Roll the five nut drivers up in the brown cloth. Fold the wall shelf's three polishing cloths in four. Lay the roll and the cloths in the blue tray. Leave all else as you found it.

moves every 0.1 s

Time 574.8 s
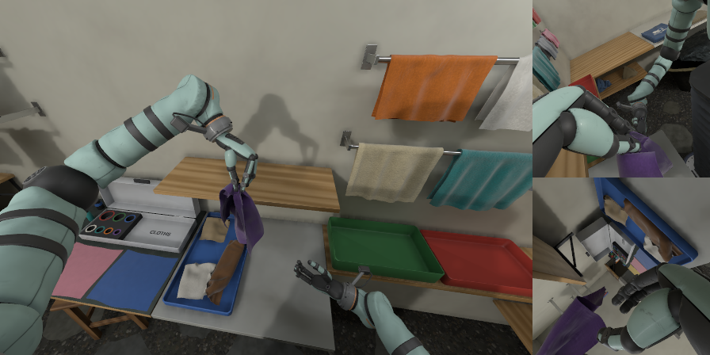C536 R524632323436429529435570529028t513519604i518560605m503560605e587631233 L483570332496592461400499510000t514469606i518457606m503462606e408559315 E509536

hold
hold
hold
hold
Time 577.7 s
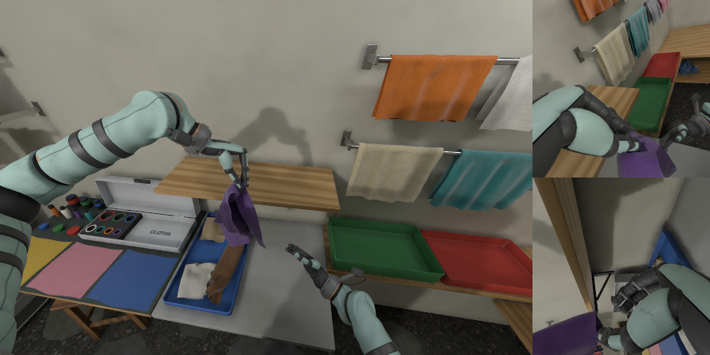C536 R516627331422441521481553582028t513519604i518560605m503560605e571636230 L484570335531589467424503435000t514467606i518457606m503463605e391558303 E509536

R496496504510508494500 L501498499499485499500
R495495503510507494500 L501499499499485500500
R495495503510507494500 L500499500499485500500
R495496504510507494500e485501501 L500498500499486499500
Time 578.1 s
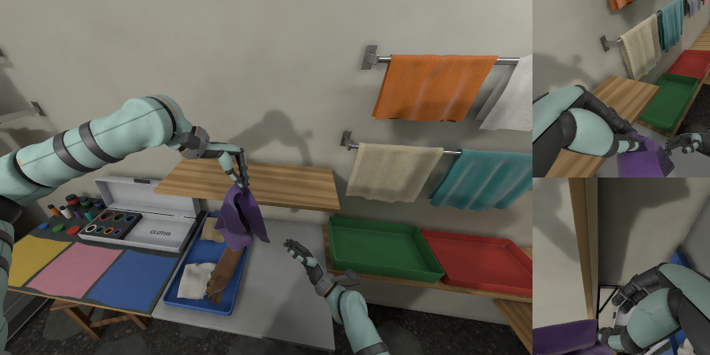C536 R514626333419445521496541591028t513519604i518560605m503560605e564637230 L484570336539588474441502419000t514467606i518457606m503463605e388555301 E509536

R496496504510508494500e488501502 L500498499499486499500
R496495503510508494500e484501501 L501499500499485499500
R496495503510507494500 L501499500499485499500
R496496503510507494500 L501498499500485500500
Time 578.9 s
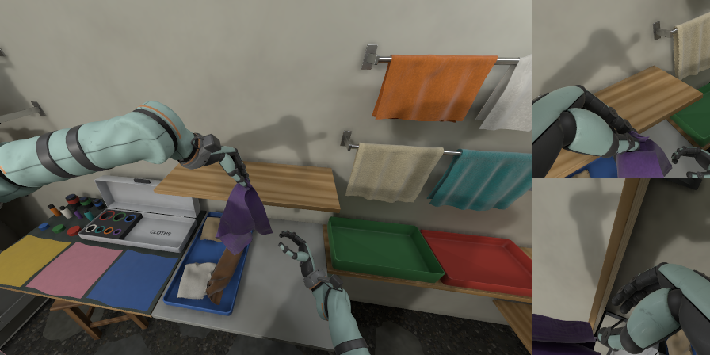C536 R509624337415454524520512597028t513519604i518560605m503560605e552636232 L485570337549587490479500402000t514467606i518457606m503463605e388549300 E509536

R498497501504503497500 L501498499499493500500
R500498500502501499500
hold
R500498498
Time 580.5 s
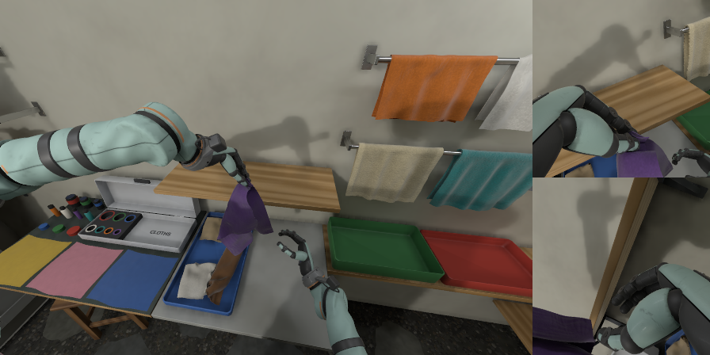C536 R509624337414455525524507597028t513519604i518560605m503560605e550636232 L485570337550586493487499401000t514467606i518457606m503463605e389548300 E509536

hold
hold
hold
hold
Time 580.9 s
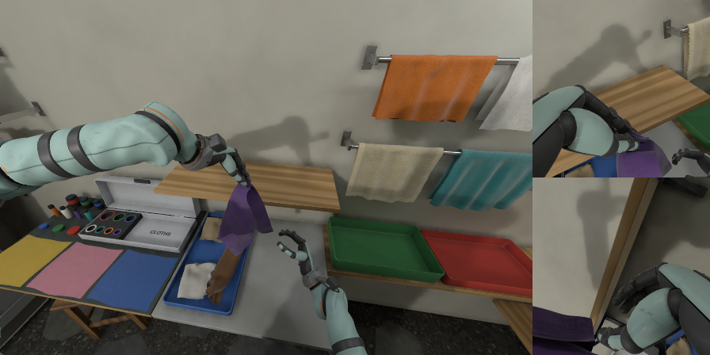C536 R509624337414455525524507597028t513519604i518560605m503560605e550636232 L485570337550586493487499401000t514467606i518457606m503463605e389548300 E509536

hold
hold
hold
R500496499e504501501
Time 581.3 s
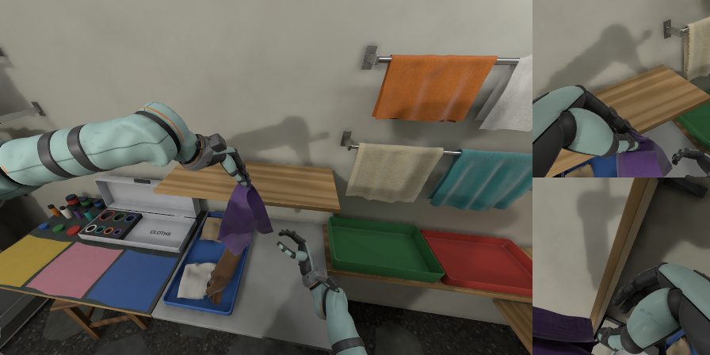C536 R509624337414455525524507597028t513519604i518560605m503560605e550636232 L485570337550586493487499401000t514467606i518457606m503463605e389548300 E509536

R499493499e507501501
R499491499e507500501
R497489499501500500500e506500502
R495489499e506500503
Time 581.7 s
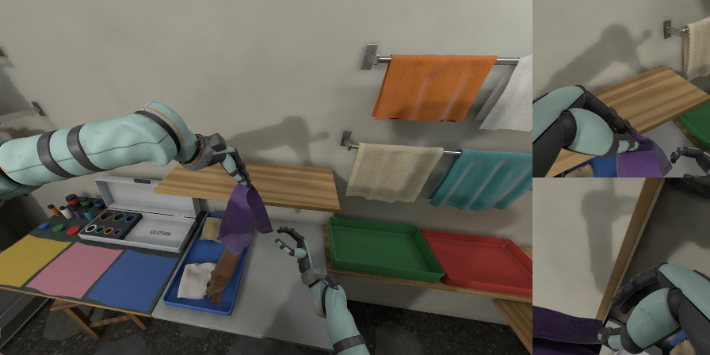C536 R507620337414455525525506597028t513519604i518560605m503560605e553636233 L485570337550586493487500401000t514467606i518457606m503463605e389548300 E509536

R493490499e505500503
R493491499e503499503 L501498499
R492492499e501499503
R491493500e498500504
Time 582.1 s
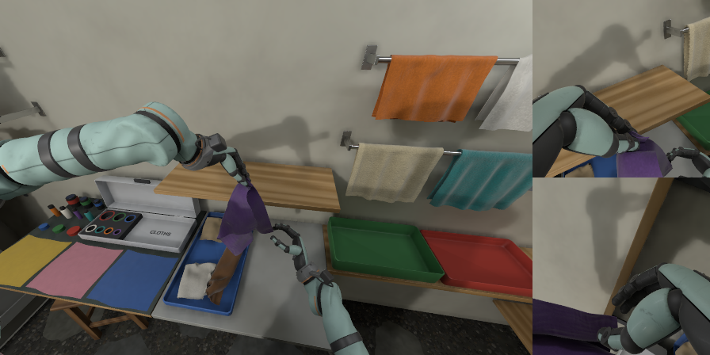C536 R503617338414455525525506597028t513519604i518560605m503560605e555636234 L485570337550586493487499401000t514467606i518457606m503463605e389548300 E509536

R491494500e497500503
R494496500e498500503
R496497500e499499503
R498498499e500500502
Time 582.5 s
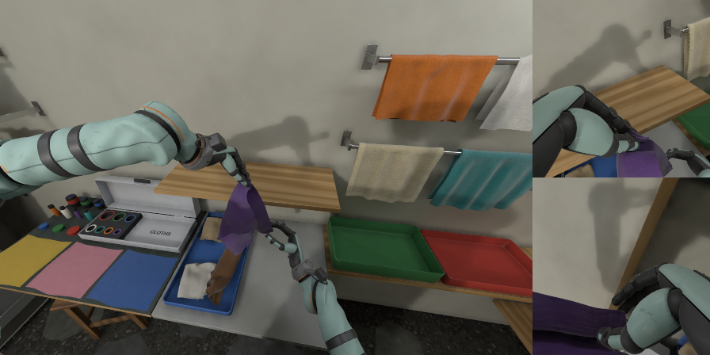C536 R501616338414455525524506597028t513519604i518560605m503560605e554636235 L485570337550586493487500401000t514467606i518457606m503463605e389548300 E509536

hold
hold
hold
Rt500505500i500496500m500495500
hold
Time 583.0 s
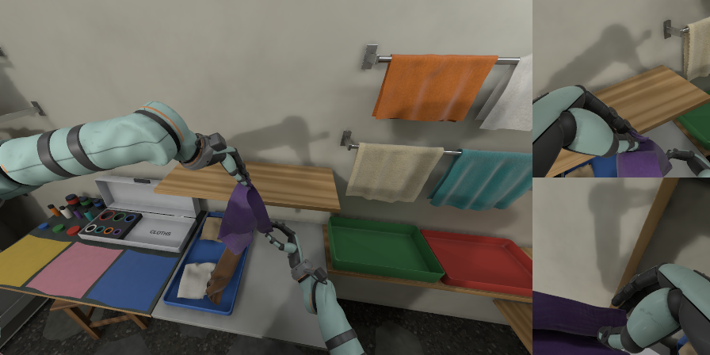C536 R500615338414455525524506597024t513521604i518558605m503558605e554636236 L485570337550586493487500401000t514467606i518457606m503463605e389548300 E509536

Rt500505500i500496500m500495500
Rt500504500i500496500m500495500
Rt500504500i500496500m500495500
Rt500504500i500496500m500495500
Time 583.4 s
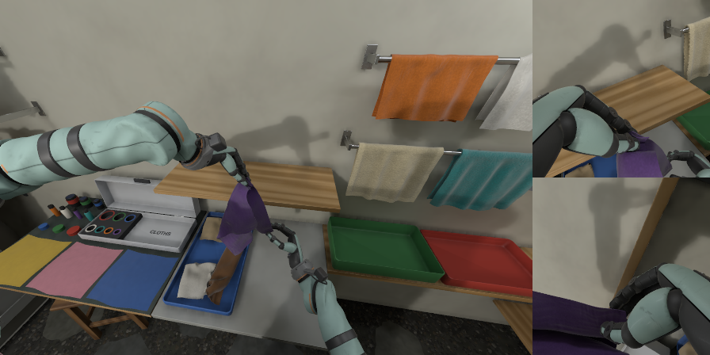C536 R500615338414455525524506597015t513525604i518553605m503552605e554636236 L485570337550586493487499401000t514467606i518457606m503463605e389548300 E509536

Rt500504500i500496500m500495500
Rt500504500i500496500m500495500
Rt500504500i500496500m500495500
Rt500504500i500496500m500495500
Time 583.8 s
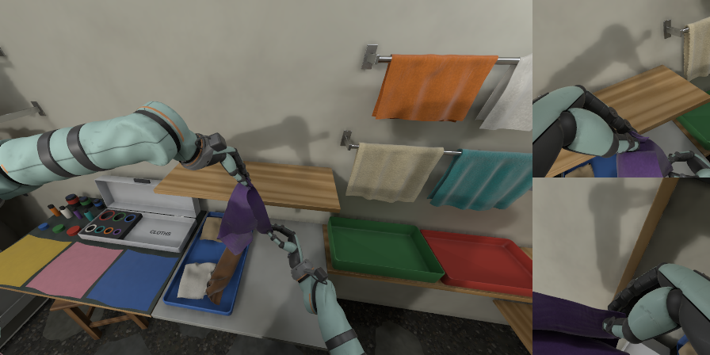C536 R500615338414455525524506597003t513531604i518548605m503545605e554636236 L485570337550586493487500401000t514467606i518457606m503463605e389548300 E509536

Rt500504500i500495500m500495500
Rt500505500i500495500m500495500
Rt500505500i500495500m500495500
Rt500506500i500494499
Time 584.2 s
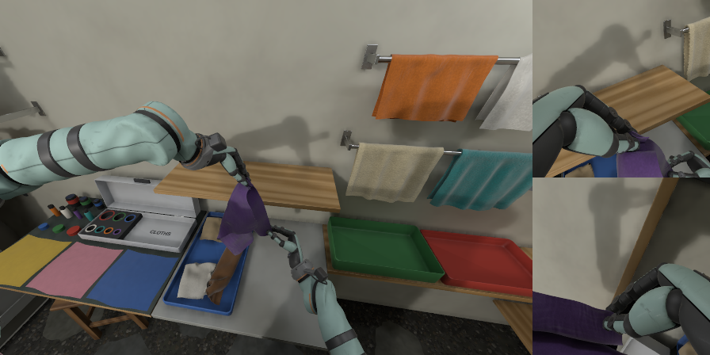C536 R500615338414455525524506597000t513532606i518545606m503542607e554636236 L485570337550586493487499401000t514467606i518457606m503463605e389548300 E509536

Rt500505499i500493498m500496499
Rt501515495i499490497m501493497
Rt502527489i498484493m501489494
Rt504536482i497479489m502486492
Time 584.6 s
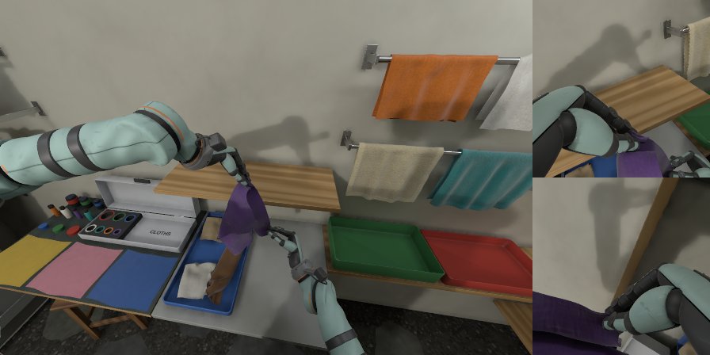C536 R500615338414455525524506597000t513532606i517542605m506542607e554636236 L485570337550586493487500401000t514467606i518457606m503463605e389548300 E509536

hold
hold
hold
hold
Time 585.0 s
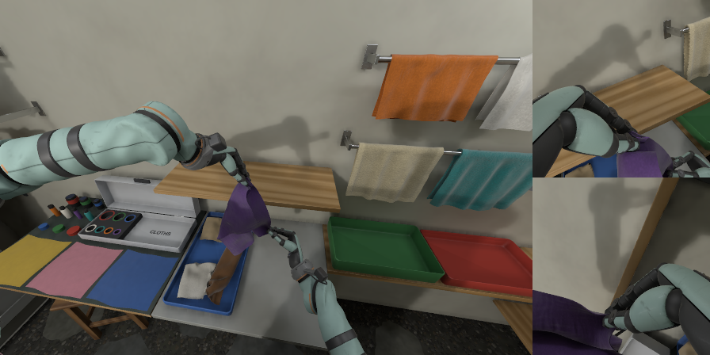C536 R500615338414455525525506597000t514534606i518541605m503538606e554636236 L485570337550586493487499401000t514467606i518457606m503463605e389548300 E509536

hold
hold
hold
hold
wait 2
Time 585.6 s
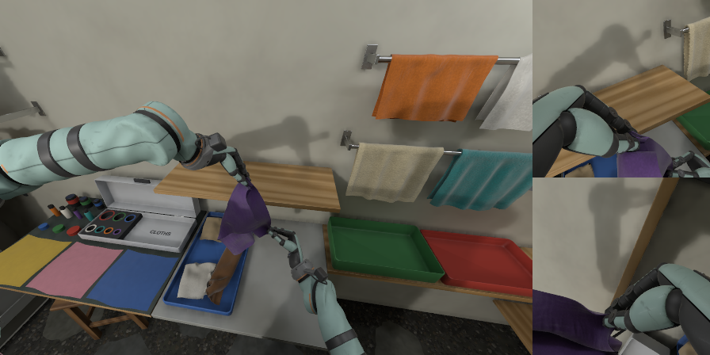C536 R501615338414455525524506597000t514534606i518541605m503537605e554636236 L485570337550586493487499401000t514467606i518457606m503463605e389548300 E509536

R504498498500500498500 L501500498500502500500
R509498496500499495500 L501501498501505500500
R514498495500498492500 L501503497501508501500
R517497494499497490500 L502505496500511501500
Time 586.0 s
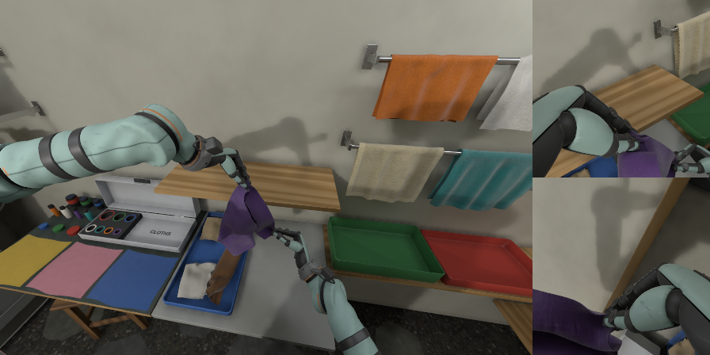C536 R504615337411462524524505597000t514534606i518542605m503537605e563636236 L485571337549587490480500402000t514467606i518457606m503463605e388549300 E509536

R520497492499496489500 L502507496500513500500
R521497492500496488500 L501508496500514500500
R519498492500496487500t503532483 L501509496500515500500
R517497491500496487500 L501510495501515500500
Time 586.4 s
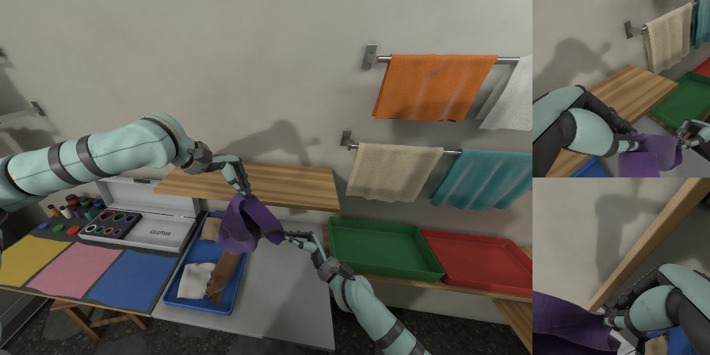C536 R512616334404479519519502598000t514535605i518542605m503537605e586630241 L485575335546587480459500409000t514467606i518457606m503463605e386554299 E509536

R516497491499496486500 L501510495501515500500
R516498491499497486500 L501511494500515500500
R515498491499497487500 L501512494500514501500
R514498490499497487500 L501512494500514501500
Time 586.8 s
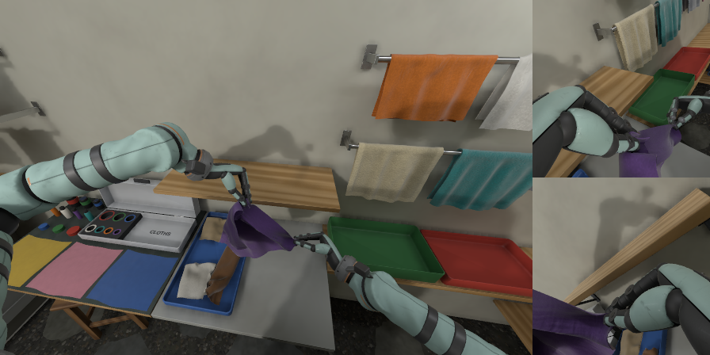C536 R518616330401500514514500599000t514536605i518543606m503536605e608613248 L485581333540587471440500420000t514467606i518457606m503463605e387559299 E509536

R514498490498498486500 L501513494501515500500
R513499489498499486500 L502514493501515500500
R512500489499498486500 L502515493500515501500
R511499490498498486500 L502516493500515501500
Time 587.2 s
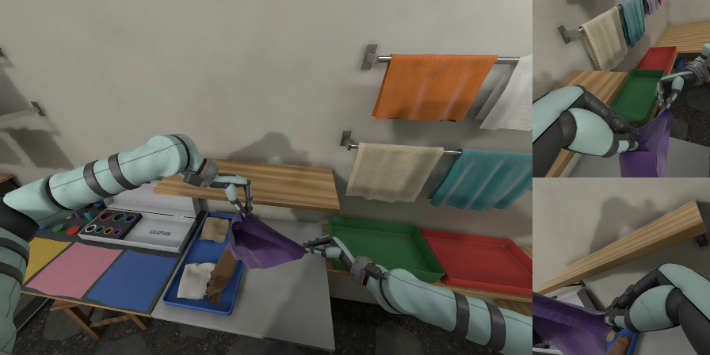C536 R525617325404524512512500599000t514536605i518543606m503535604e621591255 L486589330530587462421500439000t514466606i518457606m503463605e389566301 E509536

R510499490498498486500 L502517493500515500500
R509500490498498486500 L502517492500514500500
R507500490498498486500m501493495 L502518491501514500500
R506499491498499486500 L502518492501515500500
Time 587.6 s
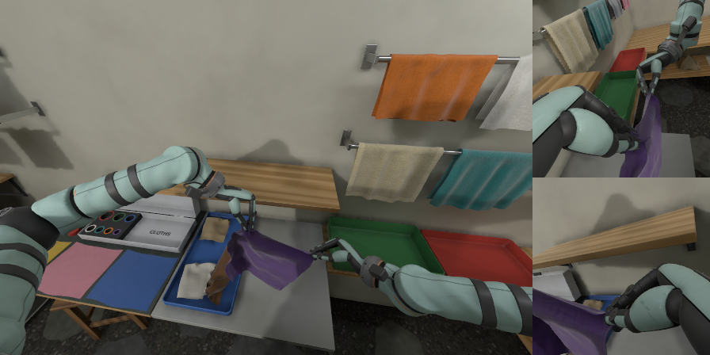C536 R529618321411544509510500599000t515537605i518544606m504535604e624572261 L486598327521588457409501458000t514466605i518457606m503463605e392573303 E509536

R505499491499500486500 L503518491501515501500
R505500490499499486500e496463514 L503520491500514501500
R505500490498499486500e491462517 L502521490500514501500
R504500491498500485500e489463517 L502520489501515500500e505507502
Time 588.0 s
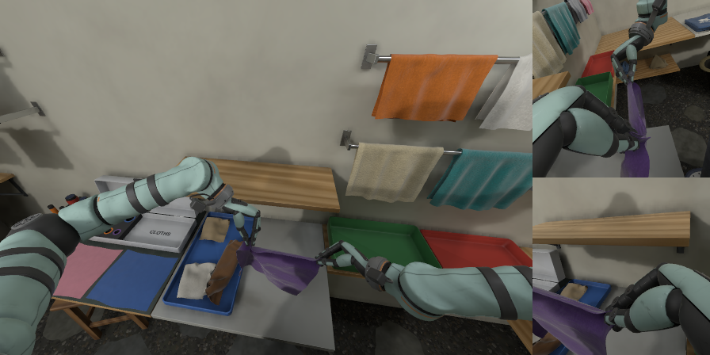C536 R532619317422562508510500599000t515537605i518544606m504535604e622557267 L487607323510588454402500479000t514466605i518457606m503463605e396579304 E509536

R503500491498500485500e486466518 L502521489501515500500e513517503
R502500491498500486500e484467518 L503522489500515501500
R501501491499500487500e483470518 L502521489500513501500
R501500492499499488500 L502518490501511500500
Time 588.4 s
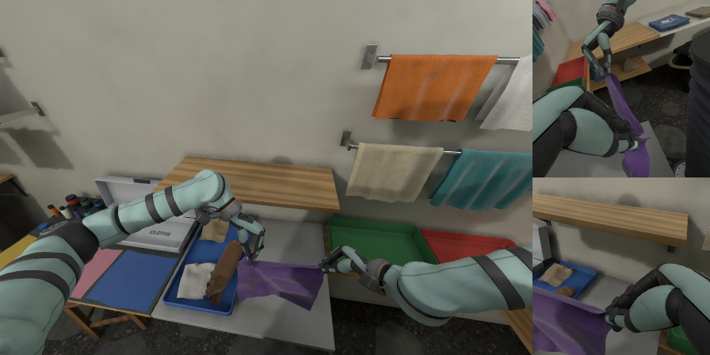C536 R533620314435575507510500599000t515537605i518544606m504535604e616543274 L488616319500588453400500499000t514466605i518457606m503463605e402586305 E509536

R500500494499499491500 L502515492501509500500
R500499495499500493500 L501510494501507500500
L501505496
L500500498500501501500
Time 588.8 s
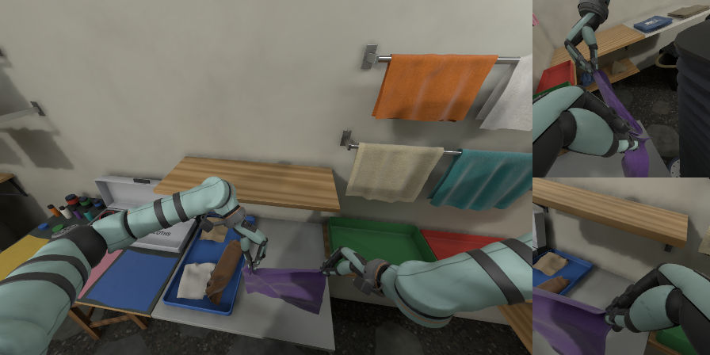C536 R534621312443582506510500600000t515537605i518544606m504535604e612538277 L489622316496588453400500509000t514466605i518457606m503463605e404589306 E509536

R500499499
L499498499500500500500
hold
hold
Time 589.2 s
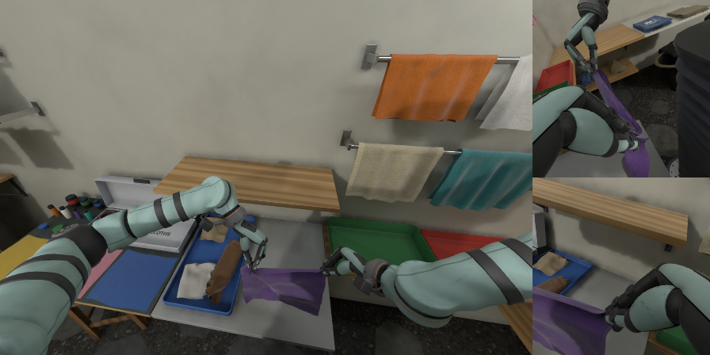C536 R534621312443582505510500600000t515537605i518544606m504535604e612538277 L489621316495588453400500509000t514466605i518457606m503463605e404588306 E509536

L500499499
hold
R499499499
hold
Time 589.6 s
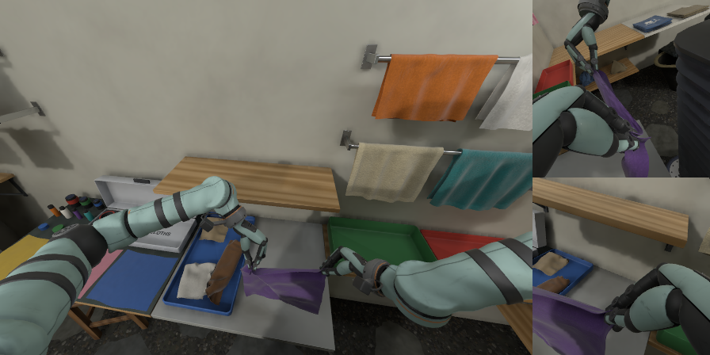C536 R533621312443582505510500600000t515537605i518544606m504535604e612538277 L489621316495588453400500509000t514466605i518457606m503463605e404588306 E509536

hold
hold
hold
hold
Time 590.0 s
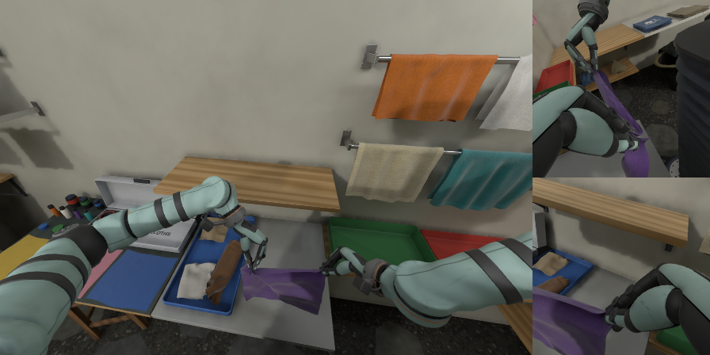C536 R533621312443582505510500600000t515537605i518544606m504535604e612538277 L489621316495588453400500509000t514466605i518457606m503463605e404588306 E509536

hold
R500501495500500501500 L499502495502500500500
R501505490500500502500 L499505490504500499500
R502509487499500503500 L499508486506500499500
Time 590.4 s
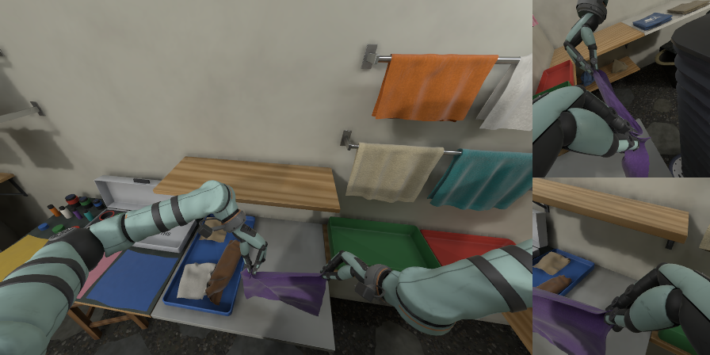C536 R534623310441581505510501599000t515537605i518544606m504535604e613540277 L489623314496590457400500509000t514466605i518457606m503463605e403589304 E509536

R502512486499500505500 L499512484507500499500
R502515487499500506500 L499515486509500499500
R502518490499500505500 L499516489510500499500
R501519495499500504500 L499517493509501499500
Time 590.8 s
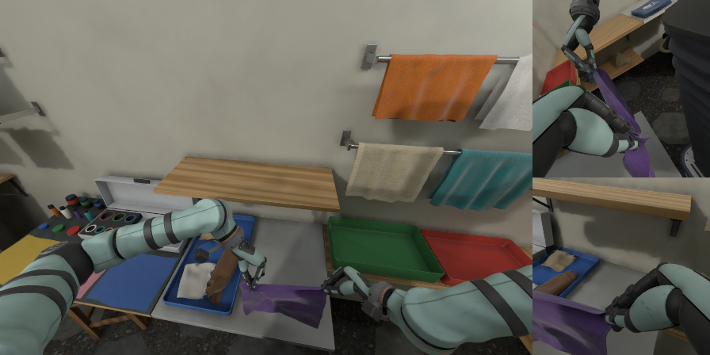C536 R534630306435576504510503599000t515537605i518544606m504535604e617550274 L488631309497595470400500509000t514466605i518457606m503463605e400594300 E509536

R501519501499500503500 L499518498508501500500
R501519506 L500520503508500500500
R501519510499500500500 L500520507507500499500
R501517512499500500500 L500518510507500499500
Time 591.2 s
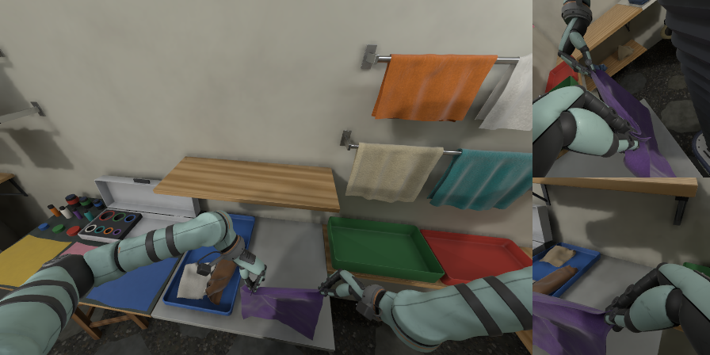C536 R535639309433574503509505599000t515537605i518544606m504535604e616558275 L488640312498598481400500510000t514466605i518457606m503463605e400599296 E509536

R502515513499500500500 L500516511508500499500
R502514513 L501515512508500499500
R502513514 L501514513508500500500
R502513515499500500500 L501513514508500500500
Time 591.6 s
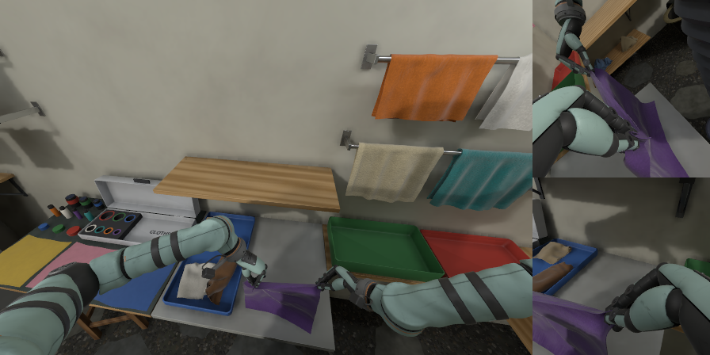C536 R535646315433574502509506599000t515537605i518544606m504535604e614563278 L489647318499600491400500510000t514466605i518457606m503463605e401603294 E509536

R502512517 L501512515508500499500
R502511518 L501512517508499499500
R502511518499501500500 L501512517508499499500e508510496
R502511518 L502511517508500499500e509510496
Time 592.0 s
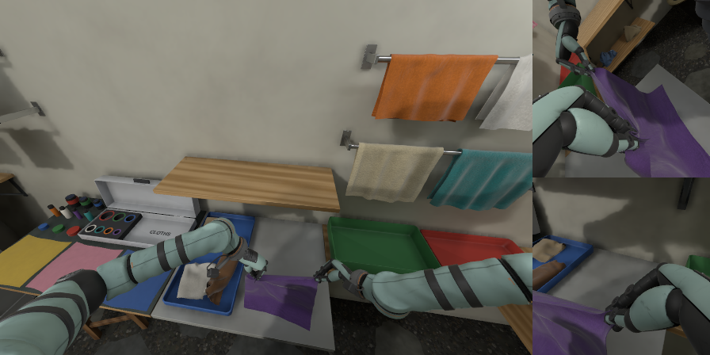C536 R536652324433574500510508599000t515537605i518544606m504535604e612567280 L490654327501600504400500510000t514466605i518457606m503463605e404607292 E509536

R502511518 L502511518508500500500
R502511518500500500500 L501511517508500500500
R502511518499500500500 L501511517508500499500
R502510518 L501511517508500499500
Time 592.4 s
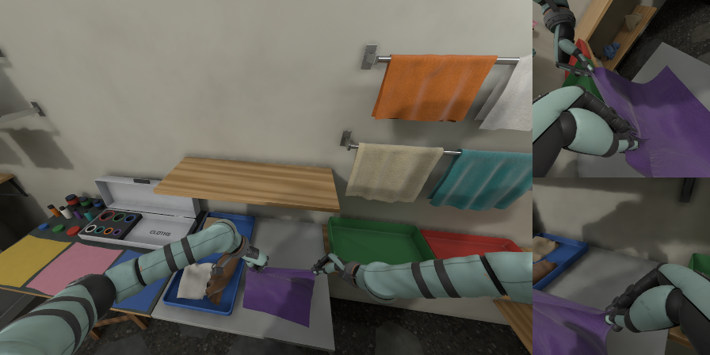C536 R537658333433574499509509599000t515537605i518544606m504535604e608572282 L491659335502599515400500510000t514465605i518457606m503463605e407610292 E509536

R502510518 L502510517508500499500
R502509518 L501510517508500499500
R502510517 L501510517508500500500
R502509518 L501510517508499500500
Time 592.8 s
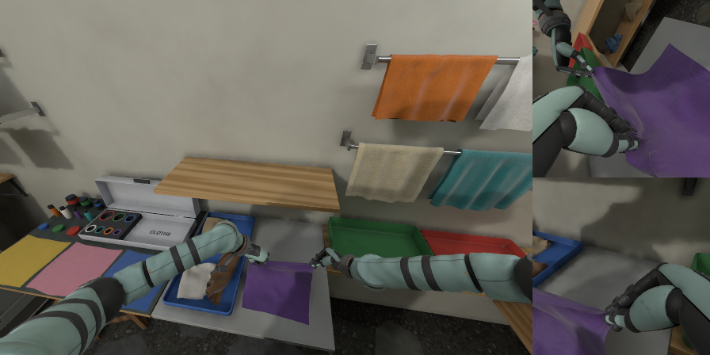C536 R538663341433574499509509599000t515537605i518544606m504535604e605578283 L491665344502596526401500510000t514465605i518457606m503463605e411613291 E509536

R502509519e488511506 L502510517507499499500
R502509519499500500500e488512505 L502509518507500499500
R502509519 L501509518508500499500
R502508517 L501508516507500500500
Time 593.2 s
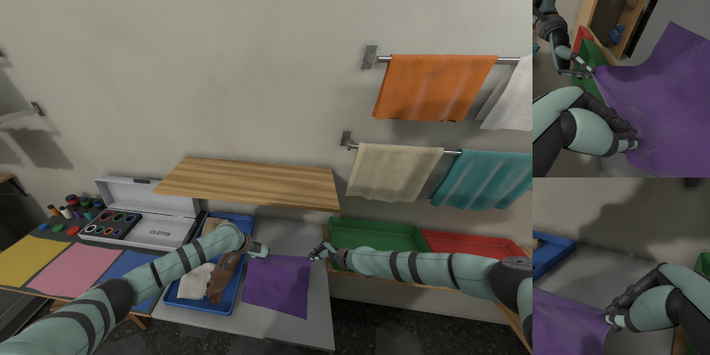C536 R539668350432574498509511599000t515537605i518544606m504535604e601584285 L492670352504593536400500510000t514465605i518457606m503463605e416615291 E509536

R501506514 L501507514506500500500
R501504511 L501505511505500500500
R501503508 L500503507504500500500
L500500503
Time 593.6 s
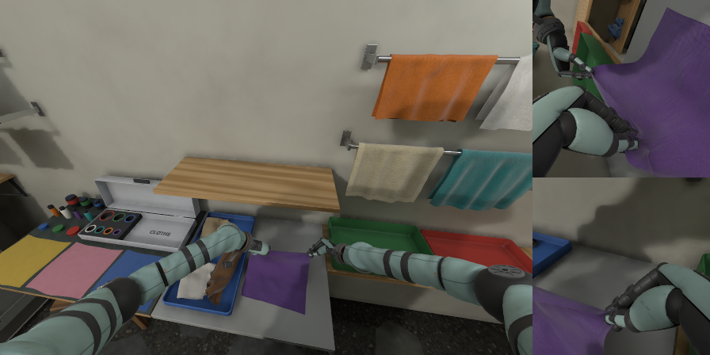C536 R539671355432574498509511599000t515537605i518544606m504535604e597590284 L493672357504591542401500510000t514465605i518457606m503463605e419615292 E509536

R501499500
hold
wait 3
L499499500
L498499500
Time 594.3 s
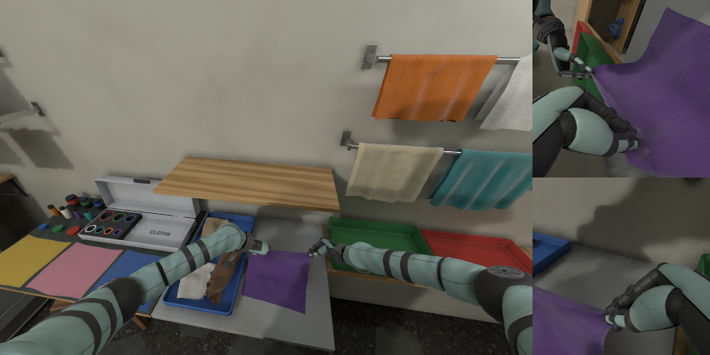C536 R539671355433574499509510599000t515537605i518544606m504535604e597590284 L493672358504591542401500510000t514465605i518457606m503463605e419615292 E509536

hold
hold
hold
R499498495501501499500 L499498496499500500500
R498498490503501498500 L499498492498501500500
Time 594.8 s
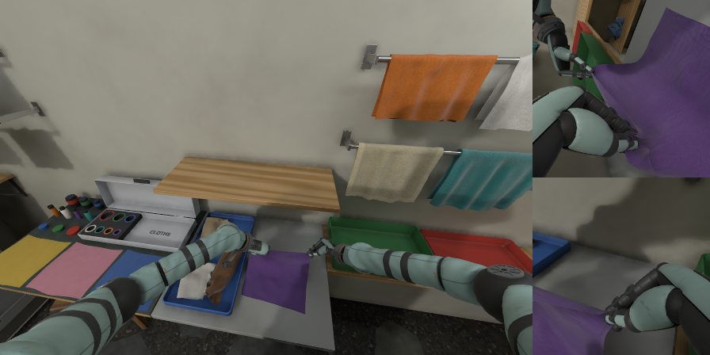C536 R539671354433574500510510599000t515537605i518544606m504535604e597589285 L492672357504591541401500510000t514465605i518457606m503463605e419615292 E509536

R498498485505501498500 L498499489497502500500
R497498482506501498500 L497500487496503500500
R496499479506501497500 L497500485495503500500
R495500477507502496500 L496501484495504501500
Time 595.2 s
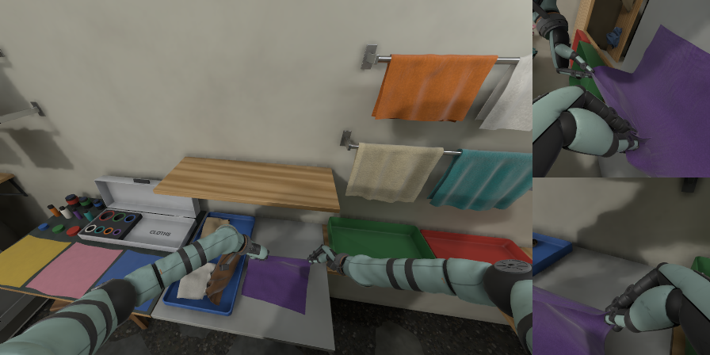C536 R538671347436576507512501599000t515537605i518544606m504535604e600585285 L492672352506593536401501514000t514465605i518457606m503463605e416615291 E509536

R495501478508502497500e504502496 L496502485495504501500
R495501479508502497500e505507493 L496502486494503501500
R495501479508502496500 L496504486494502501500
R494502480508502496500 L495506486494502501500
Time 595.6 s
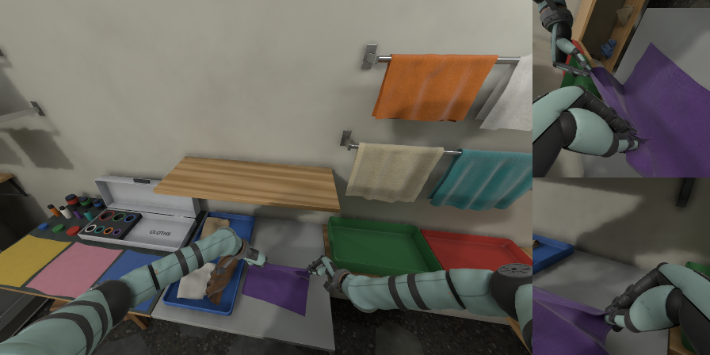C536 R536671339440578518515489598000t515537605i518544606m504535604e601587283 L490674346506596529402500518000t514465605i518457606m503463605e415615291 E509536

R493506480508502496500 L494508487493502502500
R493509481508502495500 L493510488493502502500
R493511482508502495500 L494510489494502501500
R493512483508502495500 L495511489494502501500
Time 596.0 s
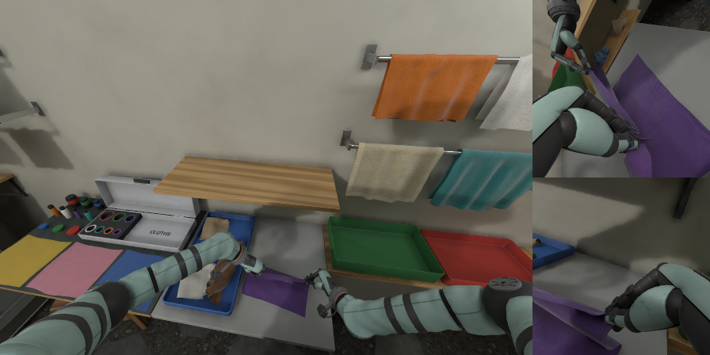C536 R533676331447579530517475595000t515537605i518544606m504535604e599594280 L487679340504598518402501521000t514465605i518457606m503463605e414615290 E509536

R493513484508502495500 L495511489494502502500
R494514484508502496500 L496511490494501502500
R495515485507502497500 L497512491494501501500
R495515487506502497500 L497512491495502501500
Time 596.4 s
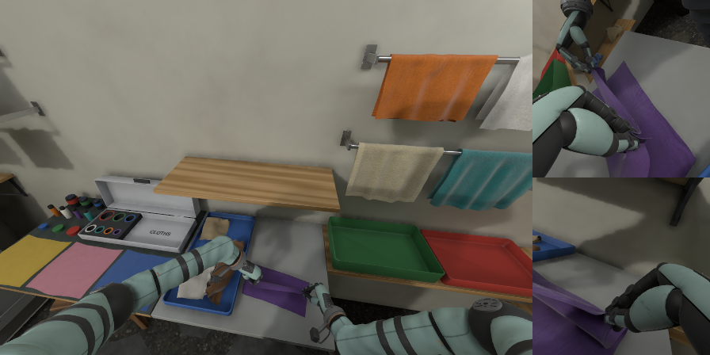C536 R531683325453578541517463591000t515537605i518544606m504535604e596604276 L486685335503600508403501524000t514465605i518457606m503463605e416617290 E509536

R496514488505502497500 L497511492495501502500
R497513490505501498500 L498510494495501502500
R498510492504501498500 L499508495496501501500
R498507494e492507498 L499506496
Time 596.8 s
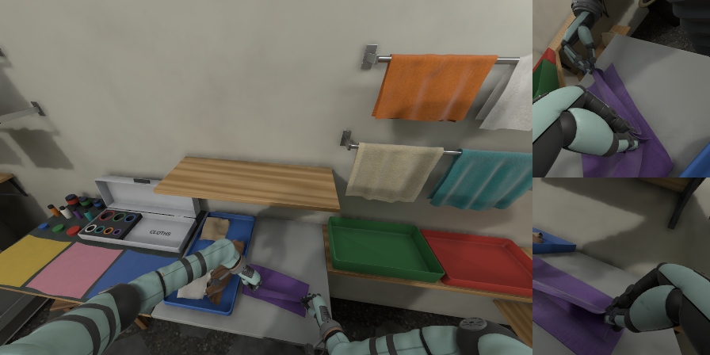C536 R529688321457577547518456588000t515537605i518544606m504535604e591611272 L485690333501600501403500526000t514465605i518457606m503463605e420618290 E509536

R499503497501500500500
R500499499501500500500
hold
R500499499
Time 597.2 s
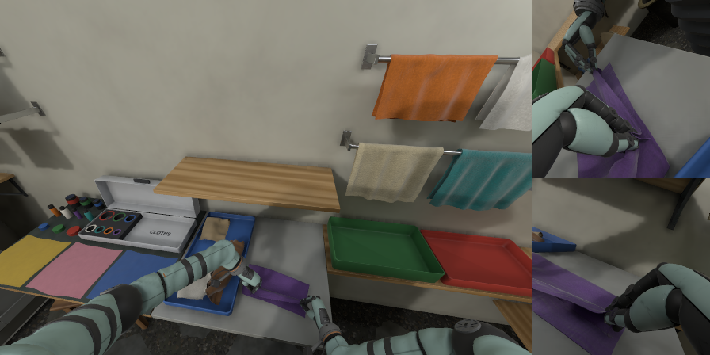C536 R529690320457577548518455587000t515537605i518544606m504535604e590612272 L485691332501600501403500526000t514465605i518457606m503463605e420618290 E509536

hold
R500499498 L499499499499501500500
R499499496501501500500
R499500494 L499500499500502500500
R499500493502502499500 L499500499500503501500
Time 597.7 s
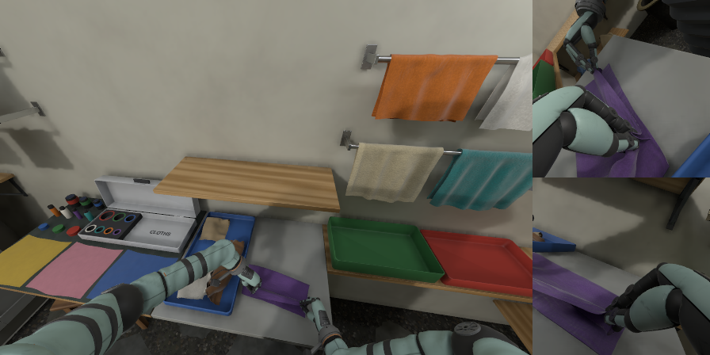C536 R529690319458576549518454587000t515537605i518544606m504535604e590613271 L484691332501600500404501527000t514465605i518457606m503463605e421618290 E509536

R498500492 L499500499500503501500
R498500493502501500500 L499500499500503500500
R499500494501501500500 L499500499
R499499496501501500500 L499500499500501500500
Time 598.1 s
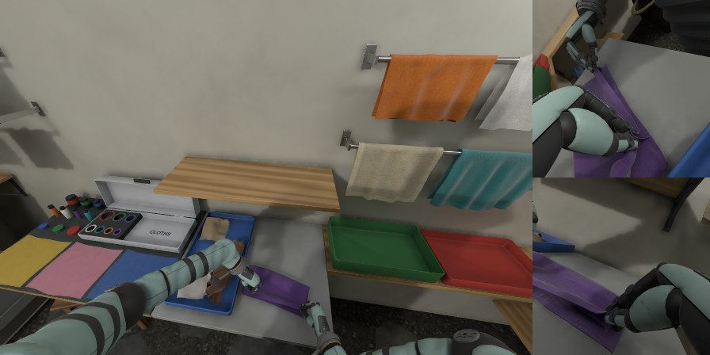C536 R528691316459575552520452585000t515537605i518544606m504535604e589615269 L484692332500600500405500531000t514465605i518457606m503462605e422618291 E509536

R500499497
hold
hold
hold
R500498499t501526487i498481491m500496497 L498499500t502472486i497519491m501507495
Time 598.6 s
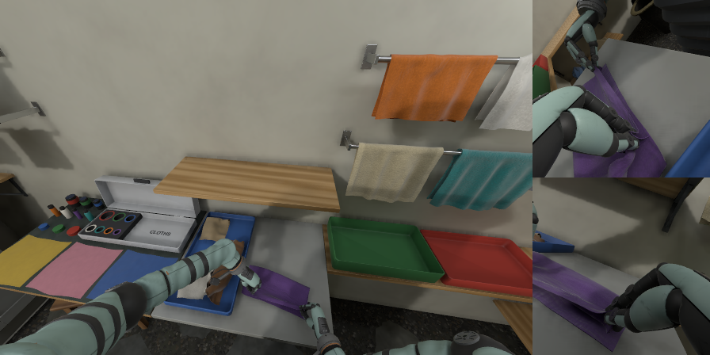C536 R528691316460575552520452585000t515537605i518544606m504535604e589615268 L484692332500600499405500532000t514465605i518457606m503462605e422618291 E509536

Rt500510494i499493496m500506500 L497499500t500488494i499503498m500496498
R501498498t498491499i500508499m499515502 L497499500t499508499i499491500m500488499
Rt498484500i500513500m499518502 L497499500t498516500i499487500m499482500
R500498498t497481500i499514499m499516501 L497498500t498519500i499484499m500484500
